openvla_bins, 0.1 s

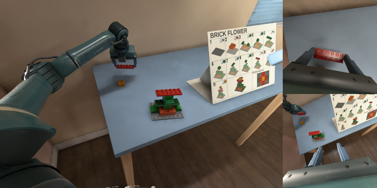R 268 -68 234, -12 24 96, 98 -12 15, 46. L -85 -159 700, 2 39 92, 100 3 -3, 95. Base. Head 29 40. Camera 412, 0 -76 -65

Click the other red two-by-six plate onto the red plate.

128 128 128 128 128 128 107 136 132 118 128 138 139 197 128 128 128 128 128
